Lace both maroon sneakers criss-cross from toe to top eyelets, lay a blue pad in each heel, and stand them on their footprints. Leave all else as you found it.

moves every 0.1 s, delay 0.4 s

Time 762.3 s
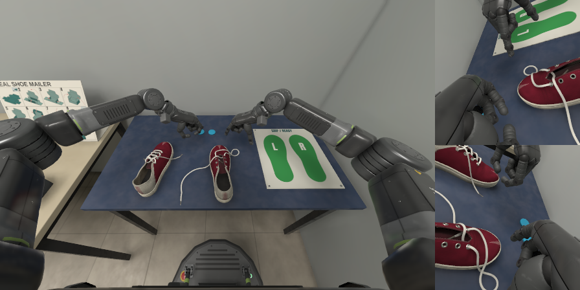C549 R523615358496600492411501546072t515488623i515606623m506543575r490540566l479539559e602573299 L475616360508599488412502452005t517468606i518438608m506457574r490460566l479461560e400560296 E500546

L525514497486500487500
L525519495487499488500
L526523492488499490500
L520526490492500494500
L514525489
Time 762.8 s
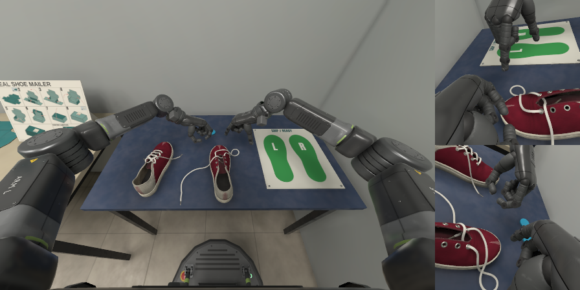C549 R523615358496600492411501546072t515488623i515606623m506543575r490540566l479539559e602573299 L487622358528589465414508450005t517468606i518438608m506457574r490460566l479461560e410571300 E500546

L507521492
L504514494
L501506497
hold
hold
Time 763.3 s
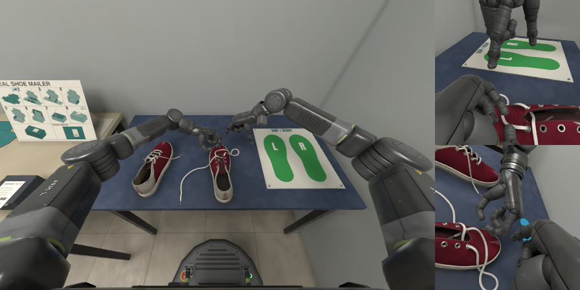C549 R523615358496600492411500546072t515488623i515606623m506543575r490540566l479539559e602573298 L498633354540578451415511448005t517468606i518438608m506457574r490460566l479461560e420582301 E500546

Lt500495500i501505500
hold
L500499499i501505500
Li500505500
Li500505500
Lt500499500i500505500
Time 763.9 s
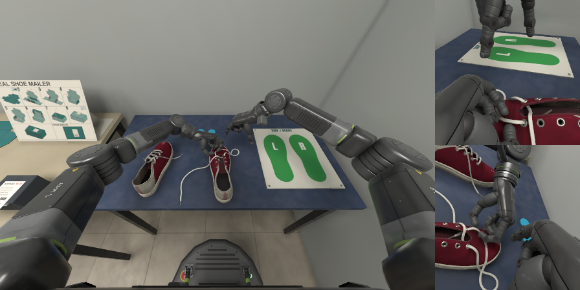C549 R523615358496600492411501546072t515488623i515606623m506543575r490540566l479539559e602573299 L499637353540578452415512448004t518467606i518439608m506457574r490460566l479461560e421584301 E500546

Lt500498500i501505499
Lt500496500i501505499
Lt500496500i501505498
Lt500495500
Lt500499499i500502499
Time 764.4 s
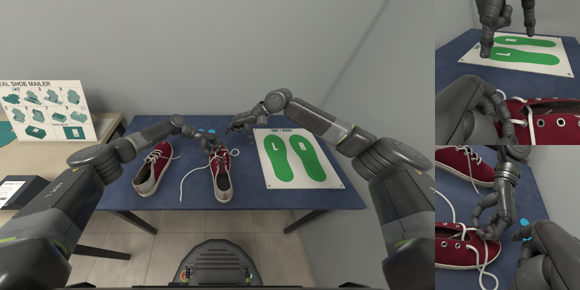C549 R523615358496600492411501546072t515488623i515606623m506543575r490540566l479539559e602573299 L500637353540578452415512448000t517463606i519446608m506457574r490460566l479461560e421584301 E500546

Lt501496497i501505497m500500499r500500498l500500499
Lt501495496i501506496m500500497r500500497l501500497
hold
Lm500500497r500500497l501499497
Lm500500497r500500497l500500497
Lm500500497
Lm500500497r500500497l500500498
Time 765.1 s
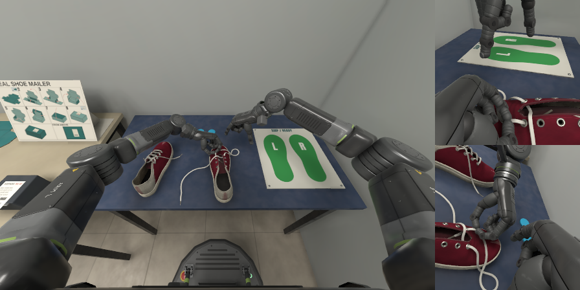C549 R523615358496600492411501546072t515488623i515606623m506543575r490540566l479539559e602573299 L500637353540578452415512448000t517462607i519449608m506456572r490460564l479461558e421584301 E500546

Lm500500497l500499498
Lm500500497r500499498
hold
Lm500499498r499499499l500499499
Lr499499499
hold
